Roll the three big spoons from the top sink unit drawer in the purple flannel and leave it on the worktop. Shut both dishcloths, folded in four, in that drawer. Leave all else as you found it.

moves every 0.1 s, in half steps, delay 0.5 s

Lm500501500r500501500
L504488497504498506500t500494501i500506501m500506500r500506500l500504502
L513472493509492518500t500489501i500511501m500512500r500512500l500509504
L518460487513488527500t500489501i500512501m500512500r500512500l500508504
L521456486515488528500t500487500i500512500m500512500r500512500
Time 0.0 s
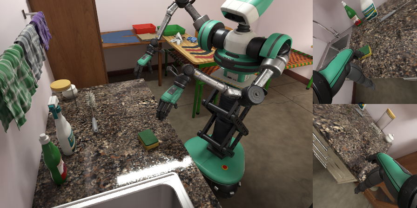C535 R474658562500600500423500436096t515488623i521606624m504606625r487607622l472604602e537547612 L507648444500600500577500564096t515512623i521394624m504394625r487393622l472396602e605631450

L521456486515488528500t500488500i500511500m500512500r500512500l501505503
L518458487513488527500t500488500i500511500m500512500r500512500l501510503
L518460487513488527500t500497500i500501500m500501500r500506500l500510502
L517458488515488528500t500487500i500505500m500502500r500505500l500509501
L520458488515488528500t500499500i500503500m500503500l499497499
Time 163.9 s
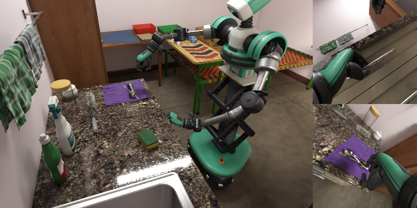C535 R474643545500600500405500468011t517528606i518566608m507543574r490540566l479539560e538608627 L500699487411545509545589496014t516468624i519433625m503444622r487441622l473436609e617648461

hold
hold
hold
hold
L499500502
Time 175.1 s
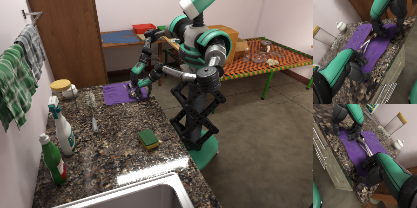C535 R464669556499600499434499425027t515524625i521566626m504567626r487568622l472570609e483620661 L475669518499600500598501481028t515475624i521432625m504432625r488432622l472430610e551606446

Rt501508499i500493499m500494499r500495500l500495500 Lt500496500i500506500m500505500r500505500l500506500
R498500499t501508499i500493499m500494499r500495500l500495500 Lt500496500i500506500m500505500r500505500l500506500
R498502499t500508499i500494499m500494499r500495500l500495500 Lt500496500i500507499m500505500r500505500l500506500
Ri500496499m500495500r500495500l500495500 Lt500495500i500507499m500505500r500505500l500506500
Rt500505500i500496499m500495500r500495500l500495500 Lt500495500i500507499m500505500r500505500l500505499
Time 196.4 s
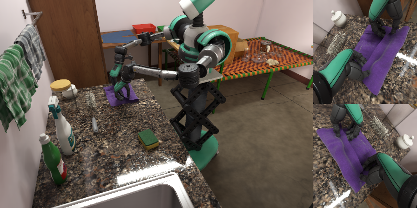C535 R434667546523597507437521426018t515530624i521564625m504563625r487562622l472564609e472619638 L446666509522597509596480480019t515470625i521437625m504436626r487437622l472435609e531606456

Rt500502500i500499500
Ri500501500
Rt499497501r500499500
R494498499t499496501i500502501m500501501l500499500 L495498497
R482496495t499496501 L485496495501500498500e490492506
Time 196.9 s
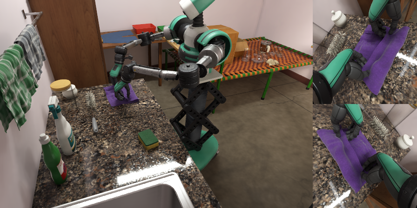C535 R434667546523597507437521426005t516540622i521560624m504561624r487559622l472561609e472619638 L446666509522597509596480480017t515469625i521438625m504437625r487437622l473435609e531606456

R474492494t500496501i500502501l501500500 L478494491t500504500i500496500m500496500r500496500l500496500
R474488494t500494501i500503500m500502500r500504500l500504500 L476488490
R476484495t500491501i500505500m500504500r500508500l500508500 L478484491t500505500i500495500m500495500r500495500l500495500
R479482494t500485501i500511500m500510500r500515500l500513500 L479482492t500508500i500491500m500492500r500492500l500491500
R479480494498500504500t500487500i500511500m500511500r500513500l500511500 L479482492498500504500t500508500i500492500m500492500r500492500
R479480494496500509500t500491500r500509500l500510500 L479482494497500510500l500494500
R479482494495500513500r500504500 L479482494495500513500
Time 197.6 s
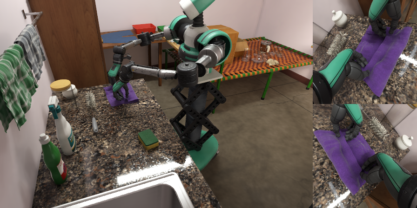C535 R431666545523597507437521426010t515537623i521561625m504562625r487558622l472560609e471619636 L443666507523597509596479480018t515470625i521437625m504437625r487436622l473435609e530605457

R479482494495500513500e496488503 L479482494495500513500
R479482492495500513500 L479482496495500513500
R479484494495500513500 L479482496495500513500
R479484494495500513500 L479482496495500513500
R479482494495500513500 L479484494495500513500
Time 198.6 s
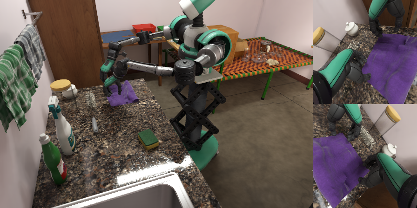C535 R419657541509600502435508425040t515520624i521575625m504574625r487575622l472577609e469615633 L431657504509600504598492481040t514481625i521426625m504426626r487425622l473424609e527603459

hold
L500500500
R497506496 L497508496
R491520491 L494520490e499500502
R488530485502500501500 L492530485
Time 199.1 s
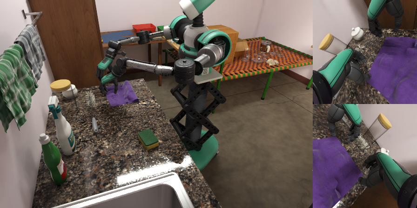C535 R414654540499600499434498425040t515520624i521575625m504575625r487575622l472577609e469614633 L426654503499600500598501481040t514481625i521426625m504426626r487425622l473424609e526602459

R484532483 L490532484501500498500
R484532483503500499500 L492534485
R486530484 L492532485
R490532488 L495532488498500499500
R494534495 L498534495
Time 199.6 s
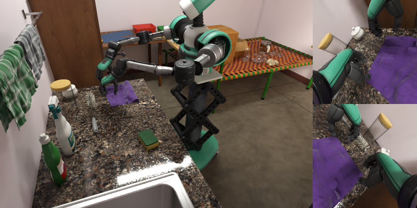C535 R413655539499600498434498425040t515520624i521575625m504575625r487575622l472577609e469615632 L426656502499600500598501481040t514481625i521426625m504426626r487425622l473424609e526603459

R498528499 L499528497
hold
R500502500
L502498501
hold
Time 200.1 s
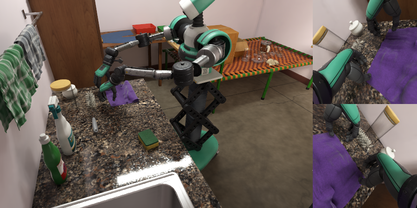C535 R409664535500600500434500425040t515520624i521575625m504575625r487575622l472577609e469618625 L424664498500600500598500481040t514481625i521426625m504426626r487425622l473424609e525606460

R502500501
L500500500
R500502500 L500502500
R500502500
R500504500 L502502501
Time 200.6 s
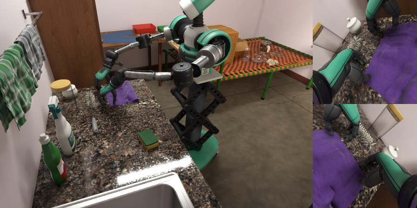C535 R409668535500600500434500425040t515520624i521575625m504575625r487575622l472577609e469619625 L424668497500600500598500481040t514481625i521426625m504426626r487425622l473424609e525608461

hold
R502502501 L500502500
R502502501
R500502500 L499502502
R500502500
L500502500
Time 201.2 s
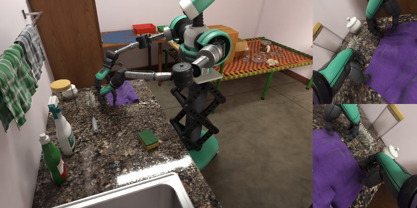C535 R409669535500600500434500425040t515520624i521575625m504575625r487575622l472577609e469620625 L424669498500600500598500481040t514481625i521426625m504426626r487425622l473424609e525608461

Lt501500500
R500500500
hold
hold
Rt500506500i500496500m500496500r500495500l500495500 Lt501494500i500504500m500505500r500506500l500504500
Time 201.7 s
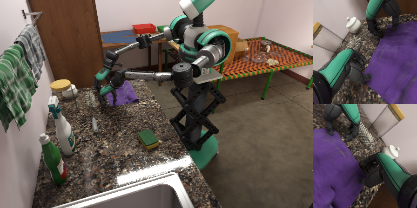C535 R409669535500600500434500425040t515520624i521575625m504575625r487575622l472577609e469620625 L423669498500600500598500481040t514481625i521426625m504426625r487425622l473424609e525608461

hold
Rm500496500r500495500 Lt500494500i500504500m500505500
Rt500504500i500496500m500496500r500495500l501495500 Lt500494500i500504500m500505500r500506500l500504500
Rt500503500i500496500m500496500r500495500l501495500 L500502500t500494500i500504500m500505500r500506500l500504500
Rt500503500m500496500r500495500l500495500 Li500504500m500505500r500506500l500505500
Rt500503500i500496500m500496500r500495500l500495500 Lt500493499i500504500m500505500r500506500l500505500
Rt500504500i500496500m500496500r500495500l500495500 Lt500493499i500504500m500505500r500506500l500506500
Rt500504500m500496500r500495500l500495500 L500500500i500504500m500505500r500506500l500506500
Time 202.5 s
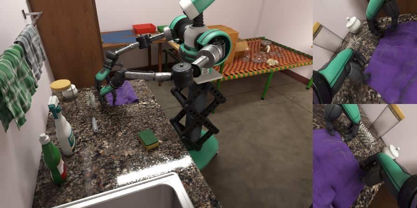C535 R409670535500600500434500425031t515525624i521571625m504571625r487570622l472572609e470620625 L424669498500600500598500481032t515477625i521430625m504430625r487431622l472427609e525608461

Rt500504500i500496500m500496500r500495500l500495500 L500500500t500495500i500504500m500505500r500506500l500506500
Rt500504500i500496500m500496500r500495500l500495500 Lt500496500i500504500m500505500r500506500l500506500
Rt500504500i500496500m500496500r500494500l500494500 Lt500496500i500505500m500505500r500506500l500506500
Rt500504500i500496500m500496500r500494500l500494500 L500502500t500495500i500505500m500505500r500506500l500506500
Rt500504500i500496500m500496500r500494500l500494500 Lt500495500i500505500m500505500r500506500l500506500
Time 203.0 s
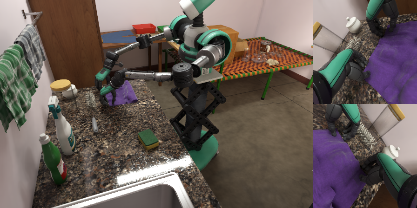C535 R409670535500600500434500425022t515529624i521566625m504565625r487563622l472566609e470620625 L424669498500600500598500481021t515472625i521435625m504437625r487438622l472433610e525608461

Rt500504500i500496500m500496500r500494500l500494500 Lt500495500i500505500m500506500l501506500
Rt500504500i500496500m500495500r500494500l500494500 L500502500t500494500i500505500m500506500l501506500
Rt500504500i500496500m500495500 Lt500493500i500505500m500505500
Rt499504500i500496500m500495500 Lt500492499i500506499
R500502500t499505500i500495500m500495500 Lt499492499i500506499m500503499
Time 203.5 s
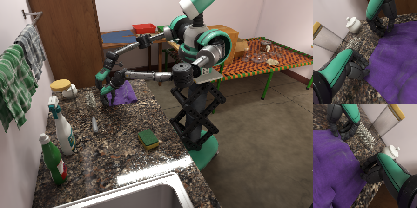C535 R409670535500600500434500425009t515535624i521560625m504559625r487554622l472557609e470620625 L424669498500600500598500481007t515465625i521442625m504445626r487448622l472443610e525608461

R500504500t500505500i500495500m500495500 L501502498t500491497m500504498
Rt500505500i500495499m500496500 Lt502476490i498513495m501507496
Rt501508498m500498499 Lt504463480i497520490m502511493
Rt503523490i498487494m501494496 Lt505461477i497523488m502511493
Rt505536481i497480491m501490494 Lt506464478
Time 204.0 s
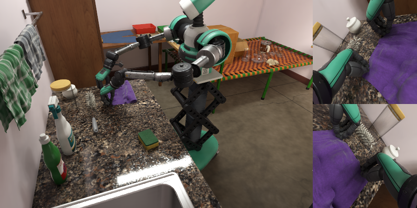C535 R409670535500600500434500425000t515541624i521554625m504552625r487547622l472549610e470620625 L424669498500600500598500481000t516459625i521448626m504452626r487453622l473451610e525608461

Rt506539478i498477489m501489494 Lt507468480m501506497
Lt506470481
Rt506534479 L499502502
Lm500502499
Ri497476488
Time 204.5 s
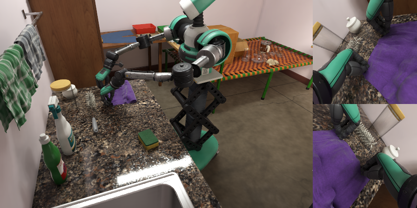C535 R409670535500600500434500425000t515544625i521552626m504549625r487547622l472549609e470620625 L424669498500600500598500481000t513451623i522448626m504458623r487453622l473451610e525608461

hold
Li496523489
hold
hold
hold
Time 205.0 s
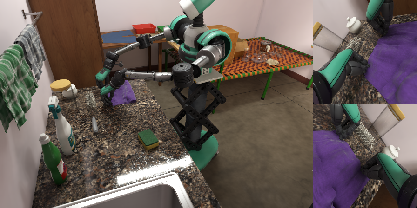C535 R409670535500600500434500425000t515548623i521552626m505548625r487547622l472549609e470620625 L424669498500600500598500481000t514448622i523448626m505462620r487453622l473451610e525608461

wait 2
R502496501 L502496501
R504490500 L504490500
R506484501t505533480 L504484500
R505480503 L504482502
R505480503 L505482503
R504482502 L506484501
R504484500t500498500i498497499m499502500r500504500l501504500 L504484500
R504484500t500496500i499498499m498502500 L504484502t501509503i499501499m499488505r500496499l500496500
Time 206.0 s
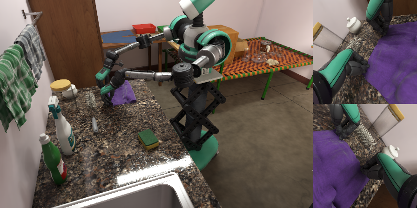C535 R409669535500600500434500425000t515549623i522552626m505548625r487547622l472549609e469620625 L424668498500600500598500481000t514448622i522448626m505462620r487453622l473451610e525608461

R504488500t499496500i500498500m498503501 Lt500510502i499501500m498488506
Rt499500499i500496499m498502501 L502496501t500509502i500502500r500497500
Rt499499499i500497499 Lt499505500i500505499m498490506
Ri500498499 Lt498505501i500505499
Rm500501500 Lt498505501i499503499m497490506
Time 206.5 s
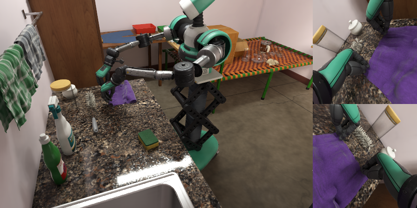C535 R411664535500600500434500425000t515547624i522553626m505548625r487548622l472551609e469618626 L425664498500600500598500481000t514448622i522448626m505462620r487453622l473451610e526606460

Rt501502499 Lt498505501
Rt501503499m501499499
Rt501504499 Lt498505500
Li500501499
hold
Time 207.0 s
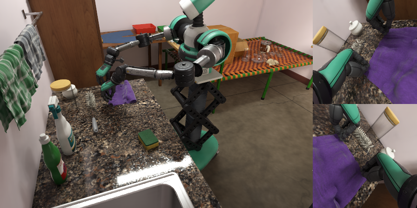C535 R411663535500600500434500425000t513542623i522549625m503551626r487551622l473553609e469618627 L425663498500600500598500481000t515452622i524446627m505461620r487449622l473447610e527606459

R502500501500498500500i501503501 L500498500500502500500t497503500i501500500m496489506
R505494503501486503500t501497500i501507502m500504501r500505500l499505500 L505492503499512502500t497509501i501495501m496484507r500495500l499495500
R509486504503474504500t501485501i502517503m500514501r500511500l499512501 L511486505496526503500t496522502i502485503m495474508r500485501l499486501
R513480505502468505500t500476500i500523501m500519501r500522500l499521500 L513482506494534504500t496531502i501476502m495467508r500481500l499480500
R515480505502466505500t500478500i500521500m500520500r501517500 L513482506495534502500t498525501i500479500m499476502r499481501l500483500
R515482505503466504500t500487500i499515499m500512499l502509499 L514482507496534503500t501513500i499486499r500490499l501492499
R513482505503466504500t501495500i499507498r500506500l501506499 L514482507496534503500i498492498m500494499r501495499l501494499
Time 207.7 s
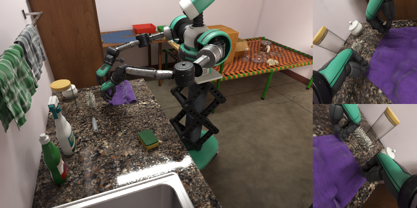C535 R411663535500600500435500424000t513543623i523550626m503551626r487551622l473553609e469618627 L426663498500600500598500479000t516453620i524447626m505462619r487449622l473447610e527606459

R513482505504466504500 L513482506495534502500t501500501i498498498m501498500r501498499
R513482505504466506500i499499499 L513482506495534502500t501499501e501492498
R511486505500466504500t501501501 L511486505498534504500
R509492504497466505500m501500500 L510492503499534506500t501499501i499501500m501500500
R509496504496466504500e501498503 L508498502499534506500i499501499m501500499
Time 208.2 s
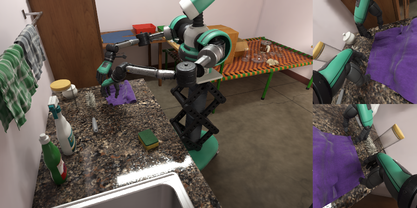C535 R414658536495600501461499408040t514519624i523575627m503573626r488572622l473573609e469617629 L429658500496600496587501451042t513483622i524424628m501427626r486427622l472427610e529606458

R509498504496466504500i499500499 L508498502501534507500
R506498505496466504500 L507500504501534507500t501499500
R509502504496466503500 L508500502501534507500m501500500
R507500504496466504500 L506498501502534505500i500501500
R507498504496466504500 L506498501502534505500m501500500
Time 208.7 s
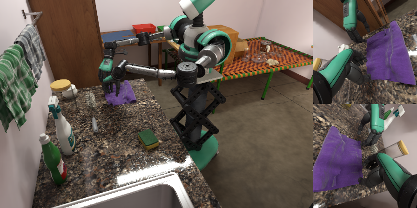C535 R417655537490599500488499401041t515518624i522575626m504574625r487575622l473577609e469616630 L431655501492600495570502429042t514482623i522424626m502426626r487425622l472423609e529606457

R507498504496466504500 L506500501501534507500
R507498504496466504500 L508500502499534506500
R507498504496466504500 L508498502499534506500
R507498504496466504500 L505498503501534507500
R507498504497466505500 L506500501501534507500
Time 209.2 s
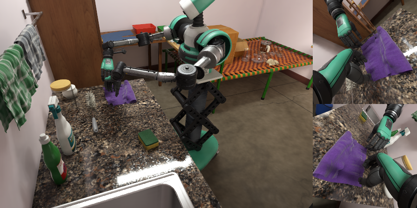C535 R419655538487599491523494403040t515519625i521575625m504574625r487575622l473577609e469617629 L433654502484599500542506410041t515481624i521425625m504426626r487425622l472423609e529609458

R506498505497466505500 L506498501501534507500e482496513
R507498504496466504500 L506498501499534506500
R506500505496466504500 L506498501499534506500
R507500504496466504500 L505498503502534505500
R504498504497466505500 L506498501502534505500
